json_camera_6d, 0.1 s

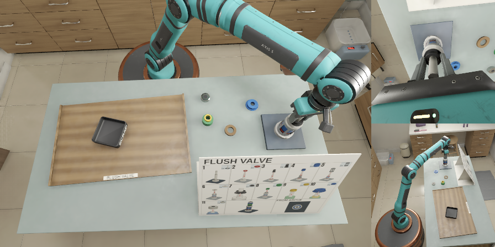R 386 -19 711, 2 37 93, -99 16 -4, 36. Base. Camera 1688, -3 -37 -93
{"arm": {"position": [0.386, -0.019, 0.711], "rotation": [0.164, 0.917, -0.365, -0.986, 0.162, -0.037], "gripper": 0.036}, "base": [0.000, 0.000, 0.000]}

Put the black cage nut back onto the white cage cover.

{"arm": {"position": [0.386, -0.018, 0.711], "rotation": [-0.423, 0.847, -0.322, -0.905, -0.383, 0.182], "gripper": 0.026}, "base": [0.000, 0.000, 0.000]}
